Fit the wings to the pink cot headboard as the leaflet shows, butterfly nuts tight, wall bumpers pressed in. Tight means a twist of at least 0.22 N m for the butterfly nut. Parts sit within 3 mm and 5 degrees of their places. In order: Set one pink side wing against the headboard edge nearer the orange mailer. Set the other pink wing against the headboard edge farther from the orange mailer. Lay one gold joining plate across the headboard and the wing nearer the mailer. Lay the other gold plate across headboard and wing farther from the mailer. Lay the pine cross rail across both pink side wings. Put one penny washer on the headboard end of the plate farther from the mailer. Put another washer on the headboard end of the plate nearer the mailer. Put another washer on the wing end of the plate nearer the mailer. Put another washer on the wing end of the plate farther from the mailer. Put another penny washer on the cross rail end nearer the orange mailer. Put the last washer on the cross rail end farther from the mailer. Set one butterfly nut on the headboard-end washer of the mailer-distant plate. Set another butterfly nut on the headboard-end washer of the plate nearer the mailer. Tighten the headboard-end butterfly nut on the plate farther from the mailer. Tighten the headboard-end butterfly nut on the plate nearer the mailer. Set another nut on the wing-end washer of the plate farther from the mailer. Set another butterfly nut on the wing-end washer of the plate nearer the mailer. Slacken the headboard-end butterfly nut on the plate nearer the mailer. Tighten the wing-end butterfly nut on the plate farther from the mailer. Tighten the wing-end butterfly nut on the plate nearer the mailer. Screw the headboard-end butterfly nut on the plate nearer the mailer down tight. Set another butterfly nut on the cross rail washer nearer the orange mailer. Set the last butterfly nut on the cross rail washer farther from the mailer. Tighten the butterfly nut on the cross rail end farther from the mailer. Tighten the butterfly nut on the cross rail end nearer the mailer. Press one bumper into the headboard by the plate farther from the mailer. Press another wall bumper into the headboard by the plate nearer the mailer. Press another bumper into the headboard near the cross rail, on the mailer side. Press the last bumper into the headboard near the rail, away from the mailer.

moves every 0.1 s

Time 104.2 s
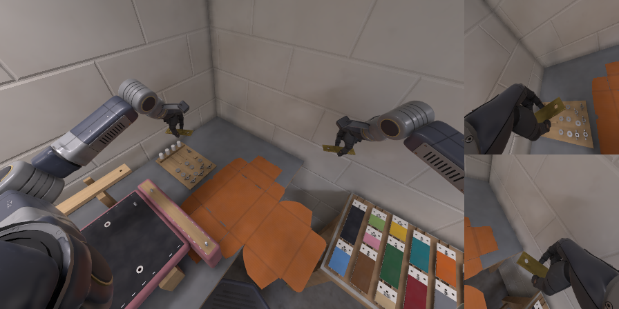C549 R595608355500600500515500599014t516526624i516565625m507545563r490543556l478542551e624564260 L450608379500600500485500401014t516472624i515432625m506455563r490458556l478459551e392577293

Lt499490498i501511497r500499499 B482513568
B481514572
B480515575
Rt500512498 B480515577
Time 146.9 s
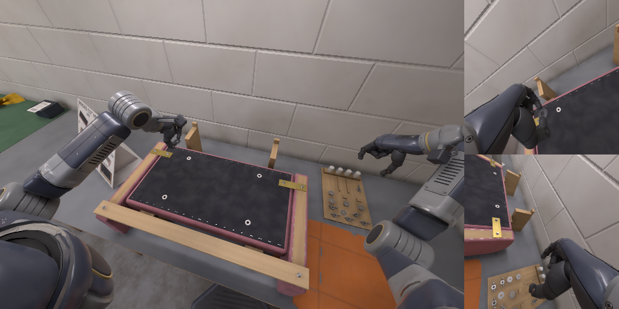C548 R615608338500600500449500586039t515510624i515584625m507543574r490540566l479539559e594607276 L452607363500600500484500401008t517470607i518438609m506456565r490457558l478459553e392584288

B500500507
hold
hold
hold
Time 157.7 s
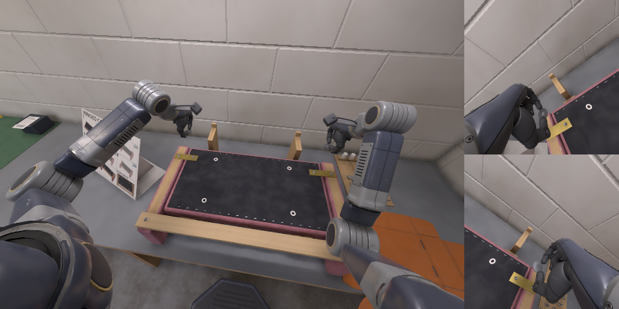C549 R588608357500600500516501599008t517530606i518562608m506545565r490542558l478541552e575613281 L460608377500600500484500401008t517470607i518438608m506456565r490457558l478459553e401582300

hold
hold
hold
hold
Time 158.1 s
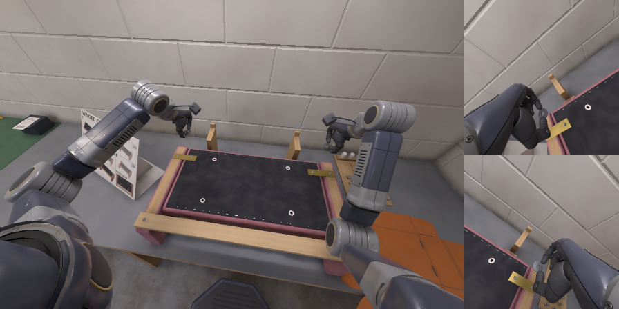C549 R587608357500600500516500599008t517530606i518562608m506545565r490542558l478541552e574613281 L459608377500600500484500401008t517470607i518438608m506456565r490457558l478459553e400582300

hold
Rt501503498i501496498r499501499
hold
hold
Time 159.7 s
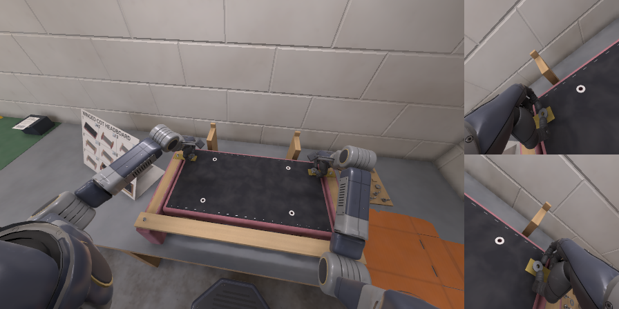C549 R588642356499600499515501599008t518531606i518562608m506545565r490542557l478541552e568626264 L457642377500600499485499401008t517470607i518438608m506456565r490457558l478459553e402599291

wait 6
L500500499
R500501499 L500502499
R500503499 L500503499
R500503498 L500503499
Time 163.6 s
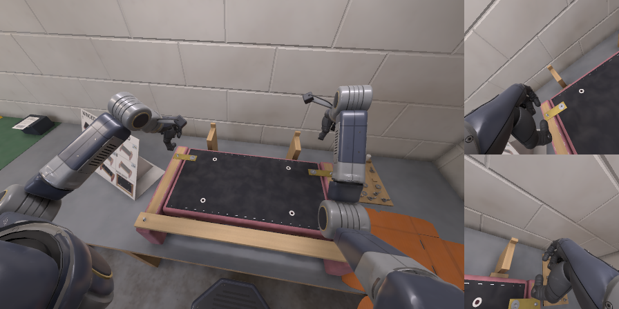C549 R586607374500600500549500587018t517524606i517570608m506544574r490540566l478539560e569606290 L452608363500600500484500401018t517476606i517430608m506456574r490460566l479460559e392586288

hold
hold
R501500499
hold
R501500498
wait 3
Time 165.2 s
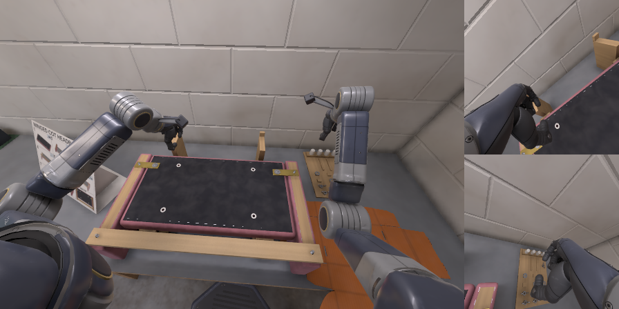C549 R587608373500600500549500587018t517524606i517570608m506544574r490540566l478539560e569606290 L452608363500600500484500401018t517476606i517430608m506456574r490460566l479460559e392585288

B518449476
B515456479
B512466483
B508477489
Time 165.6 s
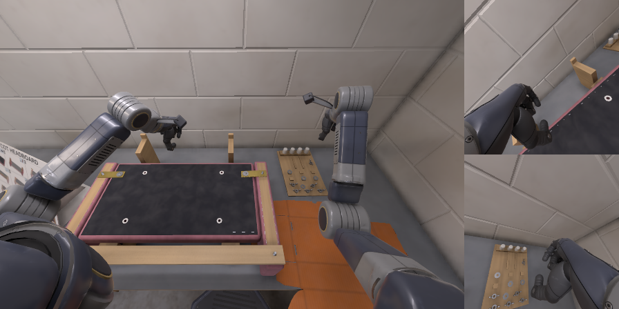C549 R586608373500600501549500587018t517524606i517570608m506544574r490540566l478539560e567606290 L451608363500600500484500401018t517476606i517430608m506456574r490460566l479460559e390586288

B504490495
hold
hold
hold
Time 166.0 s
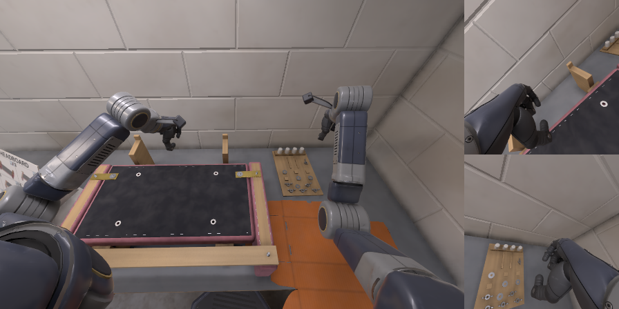C549 R586607373500600501549499587018t517524606i517570608m506544574r490540566l478539560e569606290 L451608363500600500484500401018t517476606i517430608m506456574r490460566l479460559e392586288

hold
hold
hold
hold
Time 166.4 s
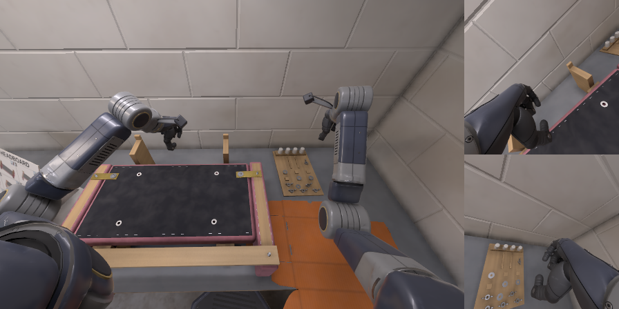C549 R586608374500600501549500587018t517524606i517570608m506544574r490540566l478539560e569606290 L452608363500600500484500401018t517476606i517430608m506456574r490460566l479460559e392586288

hold
hold
R499520498
R501542498
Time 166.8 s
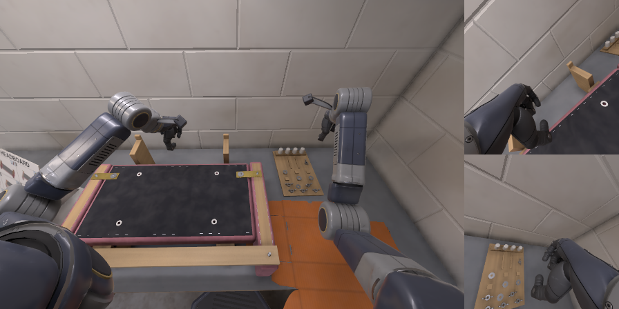C549 R587611374500600501549499587018t517524606i517570608m506544574r490540566l478539560e569608289 L452608363500600500484500401018t517476606i517430608m506456574r490460566l479460559e393586288

R501550498
R501549498
R500548497
R499548497
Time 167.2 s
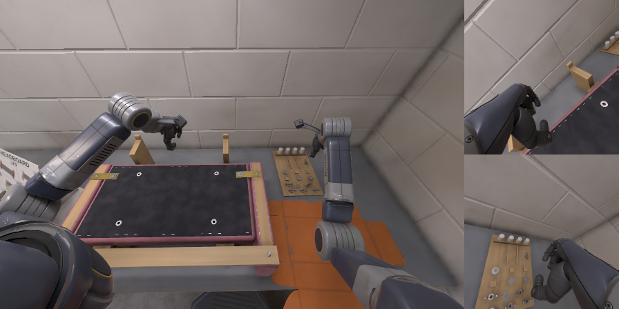C549 R586633373500600500549500587018t517524606i517570608m506544574r490540566l478539560e567617280 L452608363500600500484500401018t517476606i517430608m506456574r490460566l479460559e392586288

R499548498
R499548498
R500548498
R500548498
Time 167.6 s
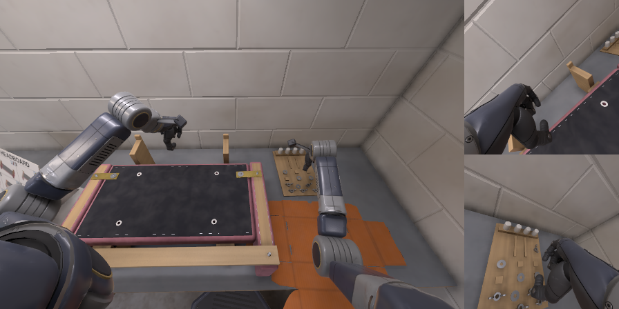C549 R586655373500600500549500587018t517524606i517570608m506544574r490540566l478539560e565622273 L452608363500600500484500401018t517476606i517430608m506456574r490460566l479460559e392586288

R500547497
R499544497
R499526498
R500508499
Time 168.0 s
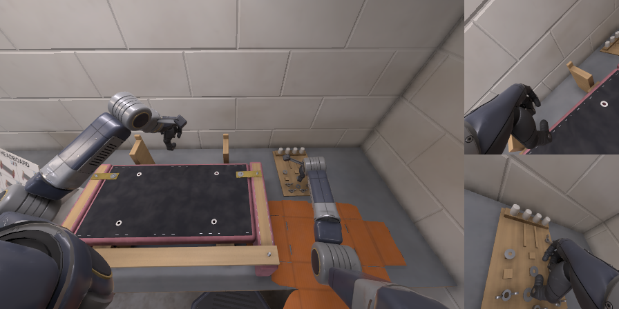C549 R585673372500600500549500587018t517524606i517570608m506544574r490540566l478539560e564623270 L452608363500600500484500401018t517476606i517430608m506456574r490460566l479460559e392586288

hold
hold
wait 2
R501498499
hold
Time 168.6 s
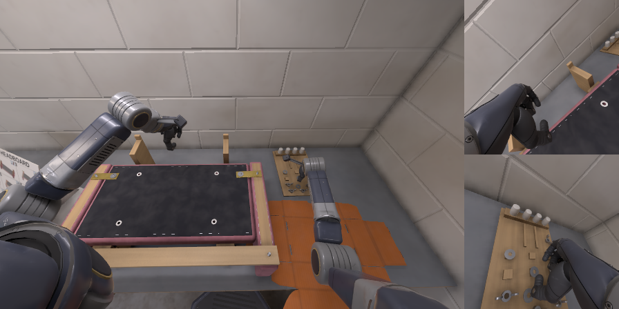C549 R586673372500600501549499587018t517524606i517570608m506544574r490540566l478539560e564623270 L452608363500600500484500401018t517476606i517430608m506456574r490460566l479460559e392586288

hold
hold
R501508498
R501516497
R501516497
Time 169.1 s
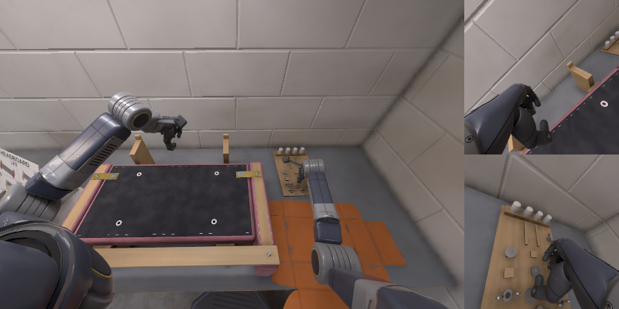C549 R586676372500600500549500587018t517524606i517570608m506544574r490540566l478539560e564624270 L452608363500600500484500401018t517476606i517430608m506456574r490460566l479460559e392586288

R501511498
R500507498
R500504499
hold
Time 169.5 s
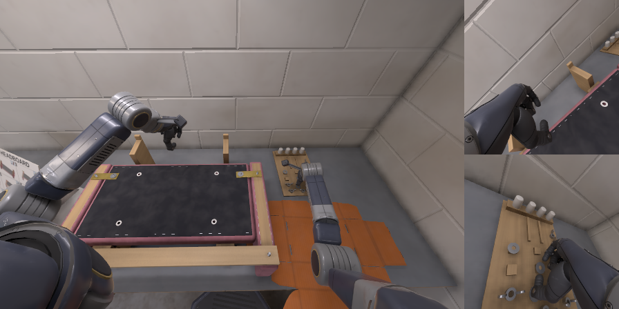C549 R586680372500600501549499587018t517524606i517570608m506544574r490540566l478539560e564624270 L452608363500600500484500401018t517476606i517430608m506456574r490460566l479460559e392586288

hold
Rt500504500i500496500
Rt500505500i500495500
Ri500495500
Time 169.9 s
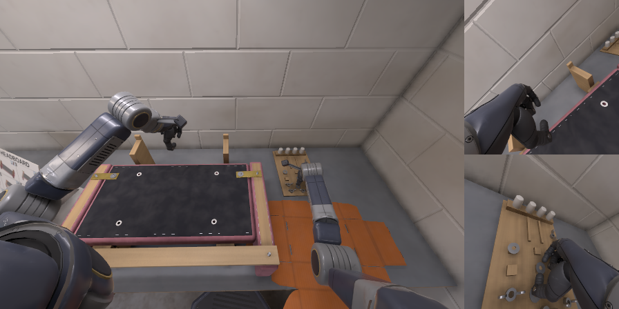C549 R586680372500600501549499587013t517527606i517566608m506544574r490540566l478539560e564624270 L452608363500600500484500401018t517476606i517430608m506456574r490460566l479460559e392586288

Ri501495500
Ri501495500
Rt501502500i501495500
Rt500503500i500495500
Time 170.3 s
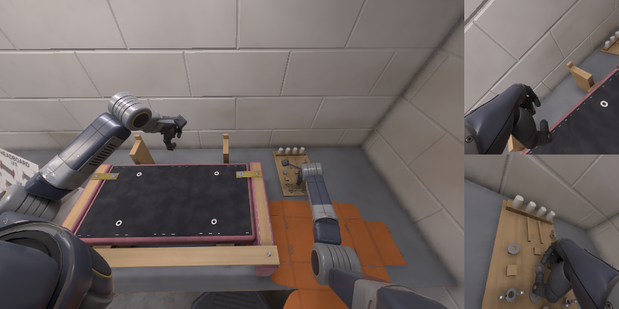C549 R586680372500600501549499587009t517529606i518561608m506544574r490540566l478539560e564624270 L452608363500600500484500401018t517476606i517430608m506456574r490460566l479460559e392586288

Rt500500499i500499499
Rt500503498i500497497m500500498r500501498l501500498
Ri501496497m500500497r500500497
Rt500504499i501495498m500500497l501500497
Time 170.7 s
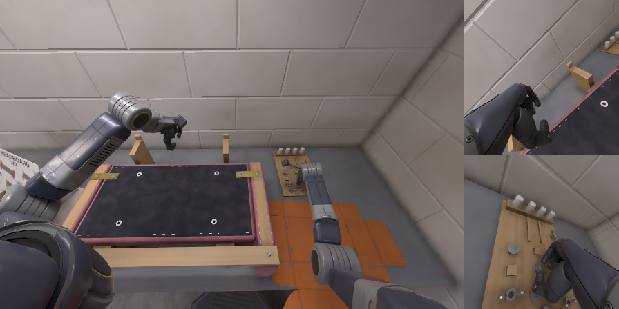C549 R586680372500600501549499587008t517529606i518562608m507544572r490540564l479539558e564624270 L452608363500600500484500401018t517476606i517430608m506456574r490460566l479460559e392586288

Rm500500497r500500497
Rm500500497r500500497l501500498
Rm500500497l500500498
Rm500500497r500500497l500500498
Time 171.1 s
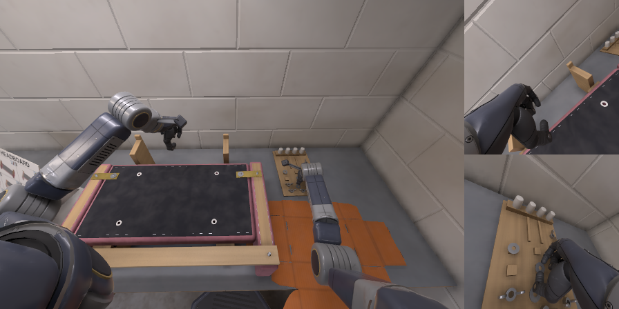C549 R586680372500600501549499587008t517530607i518562608m507544569r490540561l479539555e564624270 L452608363500600500484500401018t517476606i517430608m506456574r490460566l479460559e392586288

L503499502500499500500
R501497499m500500497r500501498l500501498 L514499516500495500500
R501492498 L526499530500491500500
R501485497500499500500 L532499536500489500500
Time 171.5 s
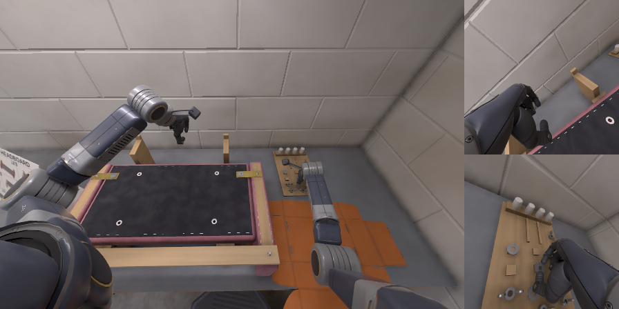C548 R586678372500600501549499587008t517530607i518562608m507544565r490541559l478540553e564624270 L460608372500600500493500400018t517476606i517430608m506456574r490460566l479460559e398584297

R502479494500498500500m500500499r500501499l500501499 L532499537501489501500e533486539
R502466486500496500500 L531499537501489500500e536484536
R502455478500494500500 L531498536501489500500
R503450476500493500500 L531498535501489500500
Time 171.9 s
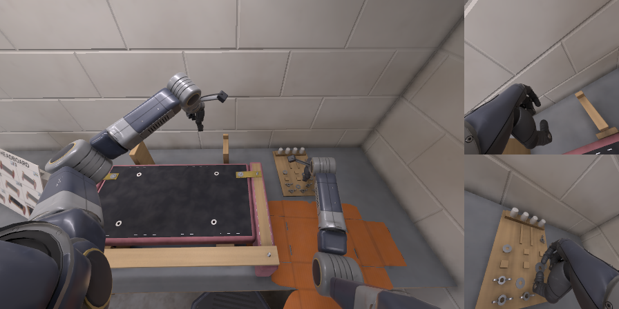C549 R586662365501600501543499590008t517530607i518562608m507544565r490541558l478541552e564626265 L473608389500600500511500401018t517476606i517430608m506456574r490460566l479460559e414578313

R503450476500492500500 L528499533501489500500
R503451477500492501500 L517499521501493500500
R503451477499493501500
R502449476499493500500 L499499499
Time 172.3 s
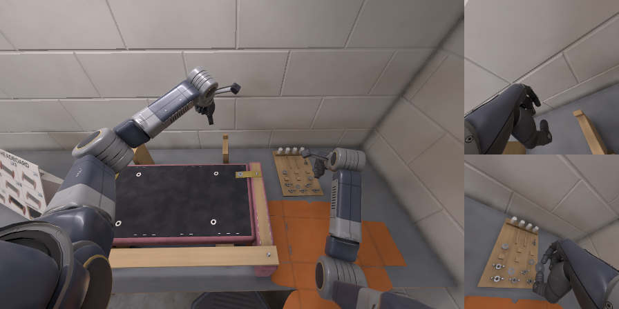C549 R587640355500600501532499595008t517530607i518562608m507544565r490541558l478541552e565627262 L479608397500600500519500402018t517476606i517430608m506456574r490460566l479460559e426575319

R502448476500493500500
R502449476500493500500
R503451477499492500500
R503451478499492500500
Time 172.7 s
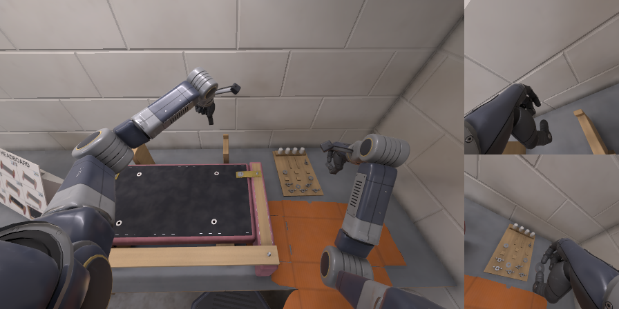C549 R589618345500600501521499598008t517530607i518562608m507544565r490541558l478541552e569624267 L479608397500600500519500402018t517476606i517430608m506456574r490460566l479460559e426575320

R503453479499493500500
R502471486
R501490494
hold
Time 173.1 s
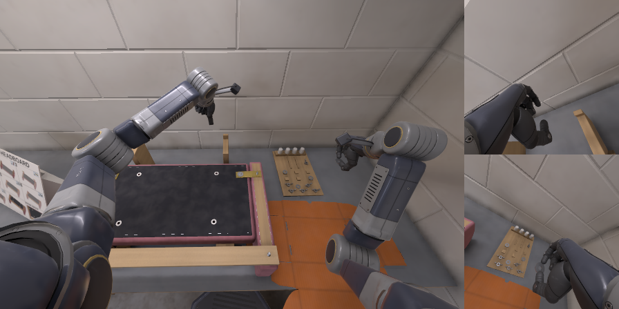C549 R589608340501600501517499599008t517530607i518562608m507544565r490541558l478541552e573620273 L479608397500600500519500402018t517476606i517430608m506456574r490460566l479460559e426575320

hold
R500499500
hold
B500500496
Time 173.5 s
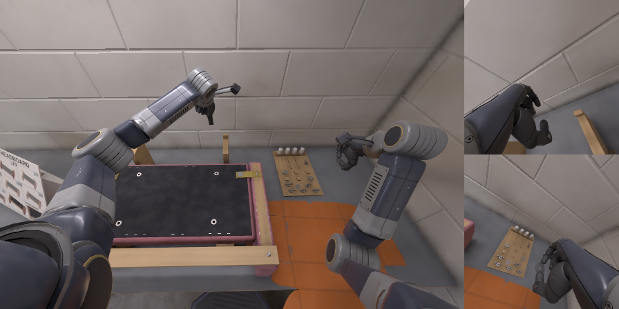C549 R589608340500600500517499599008t517530607i518562608m507544565r490541558l478541552e573620273 L479608397500600500519500402018t517476606i517430608m506456574r490460566l479460559e426575319

B500500486
B500499473
B499499459
B499499447
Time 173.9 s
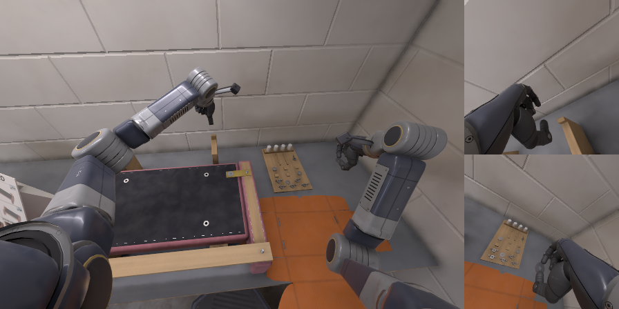C549 R589608340501600500517500599008t517530607i518562608m507544565r490541558l478541552e573620274 L479608397500600500519500402018t517476606i517430608m506456574r490460566l479460559e424575318

B499499438
B499499433
B499499430
B499499430
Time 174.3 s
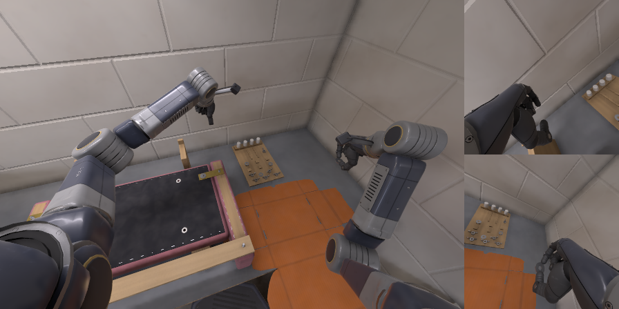C549 R589608340500600501517499599008t517530607i518562608m507544565r490541558l478541552e572620275 L479608397500600500519500402018t517476606i517430608m506456574r490460566l479460559e423575317

B499499434
B499499440
B500499449
B500499461
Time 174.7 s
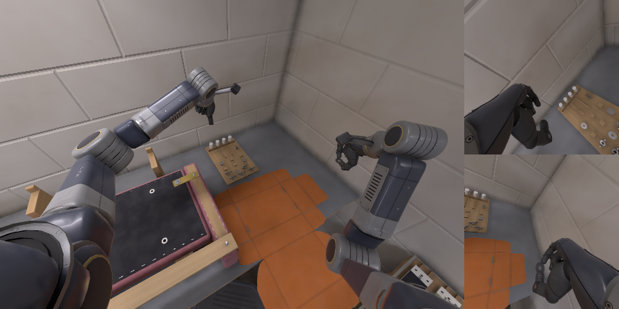C549 R589608340500600501517499599008t517530607i518562608m507544565r490541558l478541552e572620274 L479608397500600500519500402018t517476606i517430608m506456574r490460566l479460559e424575319

B500500474
R498499499 B500500488
hold
Rt499503497r500501499
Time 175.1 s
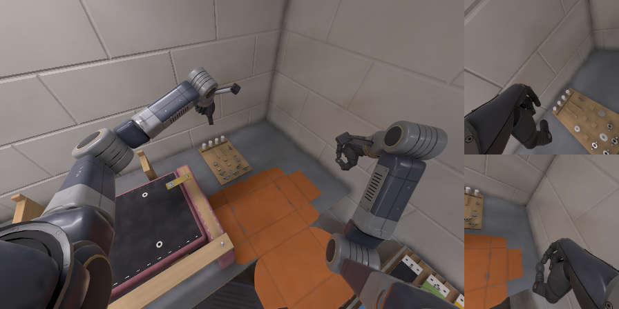C549 R589608340500600501517499599008t517530607i518562608m507544565r490541558l478541552e573620273 L479608397500600500519500402018t517476606i517430608m506456574r490460566l479460559e426575320

hold
hold
hold
L500520498
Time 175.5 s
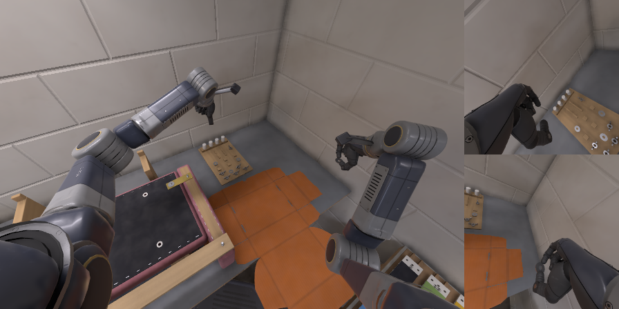C549 R589608340500600501517499599008t517530607i518562609m507544565r490542557l478541552e573620273 L479609397500600501519501402018t517476606i517430608m506456574r490460566l479460559e426575320

L499541498
L499550498
L499549498e502521493
L500548498e503518494
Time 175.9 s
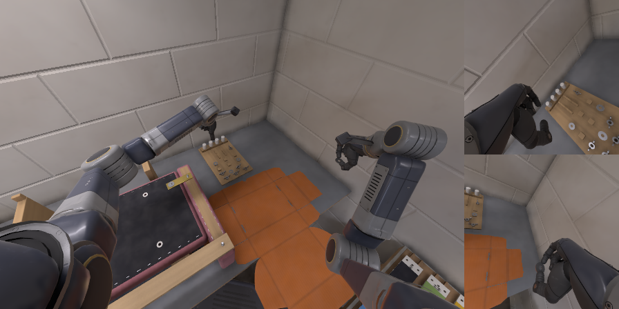C549 R589608340500600500517499599008t517530607i518562609m507544565r490542557l478541552e573620273 L479631397500600500519500402018t517476606i517430608m506456574r490460566l479460559e426585316

L500547498e505520493
L500548497e507520493
L500548498e509518494
L500547498e510517494
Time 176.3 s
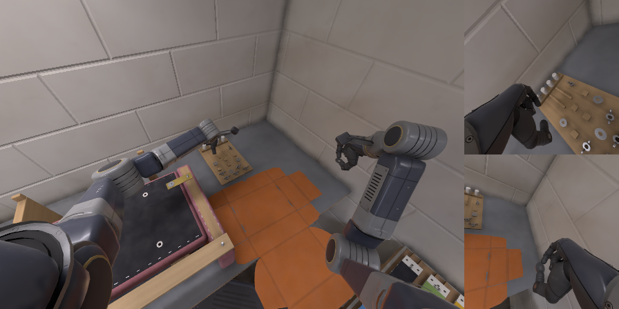C549 R589608340500600501517499599008t517530607i518562609m507544565r490542557l478541552e573620273 L479653396500600500519500402018t517476606i517430608m506456574r490460566l479460559e428593313

L500547498e512517494
L499547498e515515495
L500544498e516513496
L500526498
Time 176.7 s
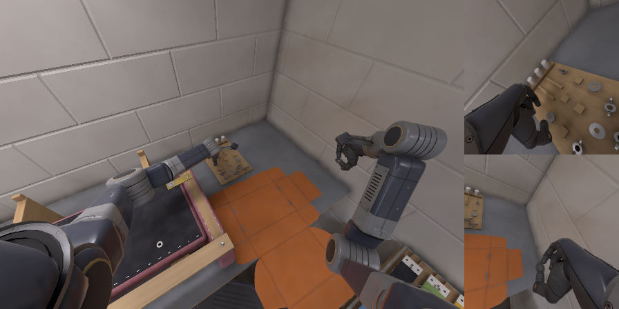C549 R589608340500600500517499599008t517530607i518562609m507544565r490542557l478541552e573620273 L479673396500600500519500402018t517476606i517430608m506456574r490460566l479460559e434600311

hold
L499499499
hold
L500500499
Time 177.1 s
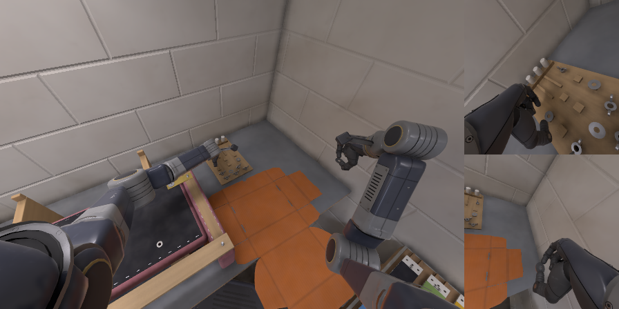C549 R589608340500600501517499599008t517530607i518562609m507544565r490542557l478541552e573620273 L479673396500600500519500402018t517476606i517430608m506456574r490460566l479460559e434601310

L500507499
L499515498
L499515498
L499510499
